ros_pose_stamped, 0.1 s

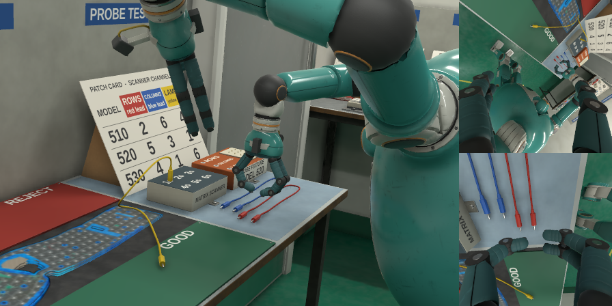R 436 -9 70, -1 5 -100, -99 -13 0, 20, tips 0 -19 130, 12 18 130, -12 18 131. L 307 422 367, 10 -56 -82, 71 -54 45, 126, tips 0 75 145, 12 -74 147, -12 -74 147. Base. Camera -291 1177 542, 55 -79 -27, -81 -58 8
right_pose: {position: {x: 0.4357, y: -0.0087, z: 0.0699}, orientation: {x: -0.750, y: 0.661, z: 0.021, w: 0.017}}
right_gripper: {position: 0.0202}
right_thumb: {thumb_x: 0.0000, thumb_y: -0.0192, thumb_z: 0.1299}
right_index: {index_x: 0.0115, index_y: 0.0181, index_z: 0.1302}
right_middle: {middle_x: -0.0115, middle_y: 0.0181, middle_z: 0.1305}
left_pose: {position: {x: 0.3069, y: 0.4216, z: 0.3670}, orientation: {x: 0.873, y: 0.385, z: -0.070, w: 0.290}}
left_gripper: {position: 0.1261}
left_thumb: {thumb_x: 0.0000, thumb_y: 0.0751, thumb_z: 0.1454}
left_index: {index_x: 0.0115, index_y: -0.0740, index_z: 0.1466}
left_middle: {middle_x: -0.0115, middle_y: -0.0740, middle_z: 0.1466}
base: {forward: 0.0000, left: 0.0000, turn_left: 0.000}

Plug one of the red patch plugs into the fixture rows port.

right_pose: {position: {x: 0.4357, y: -0.0089, z: 0.0579}, orientation: {x: -0.766, y: 0.643, z: 0.019, w: 0.011}}
right_gripper: {position: 0.0198}
right_thumb: {thumb_x: 0.0000, thumb_y: -0.0197, thumb_z: 0.1295}
right_index: {index_x: 0.0115, index_y: 0.0174, index_z: 0.1301}
right_middle: {middle_x: -0.0115, middle_y: 0.0186, middle_z: 0.1304}
left_pose: {position: {x: 0.3068, y: 0.4216, z: 0.3670}, orientation: {x: 0.873, y: 0.385, z: -0.070, w: 0.290}}
base: {forward: -0.0001, left: 0.0000, turn_left: 0.000}
